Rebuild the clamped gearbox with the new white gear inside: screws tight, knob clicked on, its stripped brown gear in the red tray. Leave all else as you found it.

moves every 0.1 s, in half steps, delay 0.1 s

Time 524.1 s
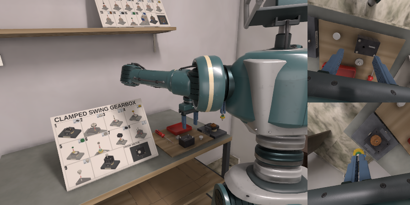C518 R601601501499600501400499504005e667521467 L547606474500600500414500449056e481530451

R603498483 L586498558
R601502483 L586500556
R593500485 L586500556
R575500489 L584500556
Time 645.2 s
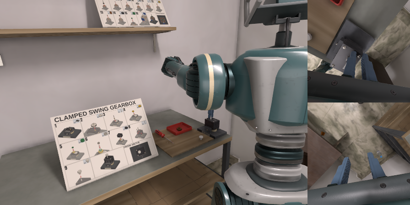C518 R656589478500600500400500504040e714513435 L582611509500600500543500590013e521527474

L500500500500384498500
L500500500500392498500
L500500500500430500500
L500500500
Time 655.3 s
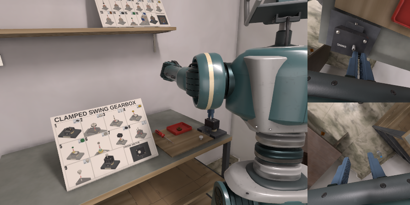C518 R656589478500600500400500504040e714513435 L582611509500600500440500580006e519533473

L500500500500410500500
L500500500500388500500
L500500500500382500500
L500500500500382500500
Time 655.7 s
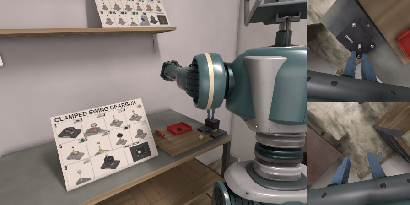C518 R656589478500600500400500504040e714513435 L582611509500600500404500529013e519533473

L500500500500384498500
L500500500500384498500
L500500500500382500500e502490502
L500500500500384500500
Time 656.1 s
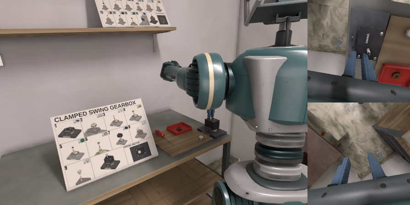C518 R656589478500600500400500504040e714513435 L581611509500600500421500439013e519532473

L502500500500384498500
L500500500500384498500
L500500500500384500500
L500500500500382500500
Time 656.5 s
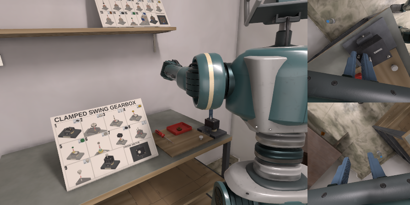C518 R656589478500600500400500504040e714513435 L582611509500600500493500400013e520531473

L500500500500382500500e502494500
L498500500500382498500
L500500500500386498500
L500500500500382500500e504490500
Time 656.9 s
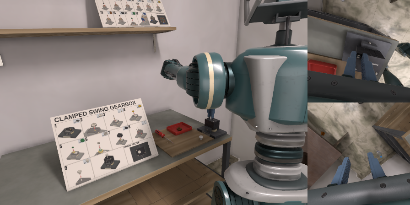C518 R656589478500600500400500504040e714513435 L582611509501600500563500422013e520531473

L500500500500384500500
L500500500500384500500
L500500500500384500500
L500500500500384500500
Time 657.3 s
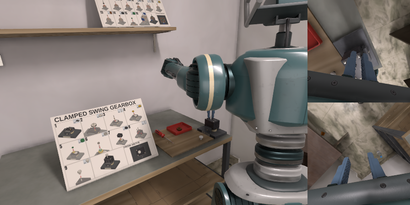C518 R656589478500600500400500504040e714514435 L582611509500600500600500505013e521529474

L500500500500382498500
L500500500500382498500
L500500500500384500500e508488501
L502500500500382500500
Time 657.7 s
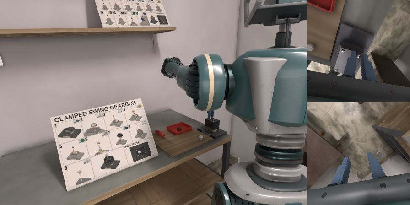C518 R656589478500600500400500504040e714513435 L581611509500600500561500579013e521528474

L502500500500384500500
L500500500500382498500
L500500500500392498500
L498500500500430500500
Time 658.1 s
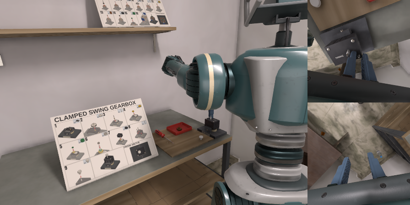C518 R656589478500600500400500504040e714513435 L582611509500600500483500599013e522526474

hold
L500500500500496500500
hold
hold
L500500500500548500494
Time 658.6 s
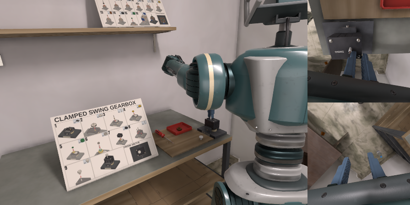C518 R656589478500600500400500504040e714513435 L582611509500600500472500596013e522526474

L500500500500594500500
L500500500500614500500
L500500500500618502500e500502500
L500500500500618502497
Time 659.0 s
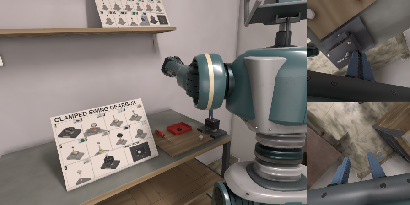C518 R656589478500600500400500504040e714513435 L582611509501600500535500594007e521527474

L500500500500616502500
L500500500500616500500
L500500500500616500500
L500500500500618500500
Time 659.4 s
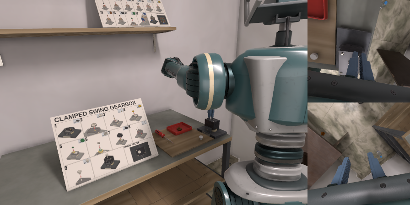C518 R656589478500600500400500504040e714513435 L582611509500600500593500536006e521528474

L500500500500616500500
L500500500500618500500
L500500500500616500500e500502500
L500500500500616500500
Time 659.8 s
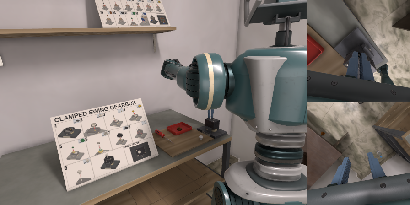C518 R656589478500600500400500504040e714513435 L582611509500600499583499444006e520530473

L500500500502616500500
L500500500502616500500
L500500500500616502500
L500500500500616502500e500502500
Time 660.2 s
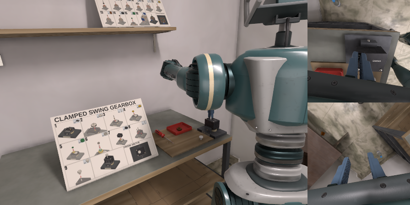C518 R656589478500600500400500504040e714513435 L581611509501600500524500403006e519531473

L500500500500618500500
L500500500500616500500
L500500500500616502500
L500500500500616502500
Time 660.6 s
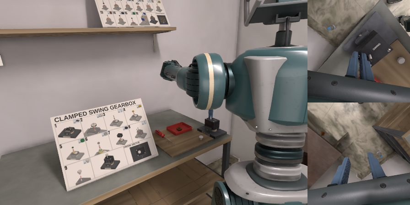C518 R656589478500600500400500504040e714513435 L581611509500600500443500418006e519532473

L500500500500618500500e502496502
L500500500500618500500
L500500498500618502500
L500500498500614502500
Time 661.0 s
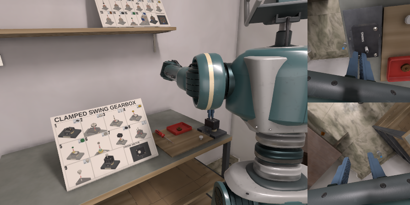C518 R656589478500600500400500504040e714513435 L582611509501600500401501489006e519532473

L500500498500616502500
L500500498500616500500
L500500500498610502500
L500500500500572502500
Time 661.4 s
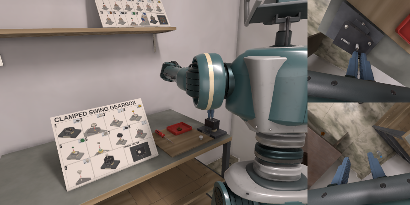C518 R656589478500600500400500504040e714513435 L582611509501600500426500567006e519533473

L500500500500518500507
L500500500500456500500
L500500500500408500500
L500500500500386500500e504492502
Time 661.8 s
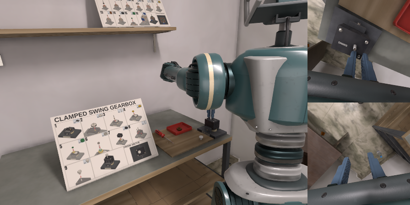C518 R656589478500600500400500504040e714513435 L581611509500600500425500566013e519534473

L500500500500382498500
L500500500500382498500
L500500500500380498500
L500500500500382500500
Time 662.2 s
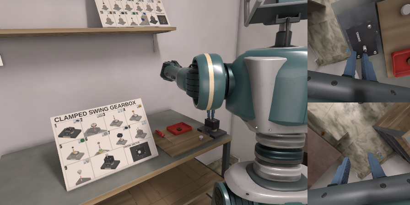C518 R656589478500600500400500504040e714513435 L582611509500600500401500486013e519533473

L500500500500382500500
L500500500500384500500e502492502
L500500500500382498500
L502500500500380498500
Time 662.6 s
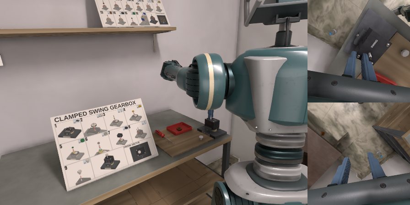C518 R656589478500600500400500504040e714513435 L581611509500600500445500416013e519532473

L500500500500382500500
L500500500500384500500
L500500500500382500500e504488500
L500500500500380498500
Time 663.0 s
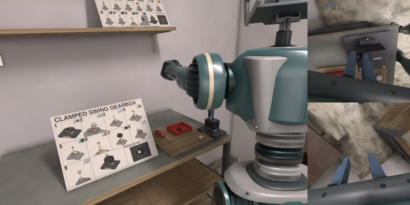C518 R656589478500600500400500504040e714513435 L582611509500600500537500407013e520531473

L500500500500380500500
L498502500500384500500
L500500500500384500500
L500500502500384498500
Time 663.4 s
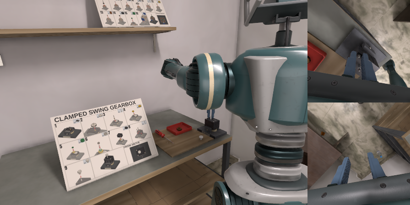C518 R656589478500600500400500504040e714513435 L581611508500600500591500458013e520530474

L502500502500382498500
L500500500500382500500
L500500498500382500500e508486501
L500500500500382500500
